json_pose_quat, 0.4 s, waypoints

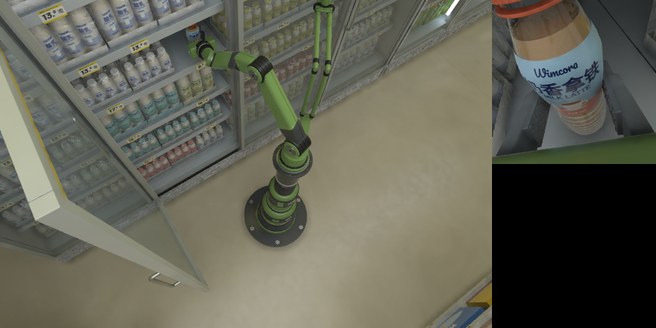R 520 -391 73, 60 -72 -34, -77 -64 0, 51. Camera 71 613 1167, 8 -39 -92, -98 -21 0
{"arm": {"position": [0.520, -0.391, 0.073], "rotation": [0.242, 0.742, -0.347, 0.520], "gripper": 0.051}}

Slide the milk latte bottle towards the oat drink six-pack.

{"arm": {"position": [0.496, -0.428, 0.062], "rotation": [0.253, 0.734, -0.364, 0.514], "gripper": 0.042}}
